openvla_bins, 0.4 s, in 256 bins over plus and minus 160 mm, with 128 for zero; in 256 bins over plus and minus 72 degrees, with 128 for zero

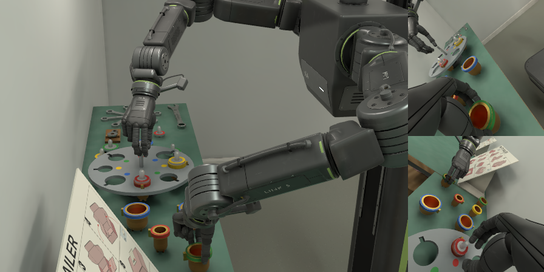R -133 28 1219, -1 92 39, -22 38 -90, 24, tips 13 21 104, 20 57 105, 5 57 105, -9 34 53, -18 33 48. L -8 210 1004, 0 92 39, 30 38 -88, 43, tips 13 -12 104, 20 -68 105, 5 -68 105, -8 -33 52, -17 -33 47. Base. Camera 1419, 1 -92 -39

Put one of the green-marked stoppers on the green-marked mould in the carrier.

141 101 194 128 128 128 77 128 128 128 128 128 128 128 128 128 128 128 129 128 127 129 124 84 126 128 113 121 90 128 128 128 128 128 128 128 128 128 128 128 127 128 128 126 128 128 128
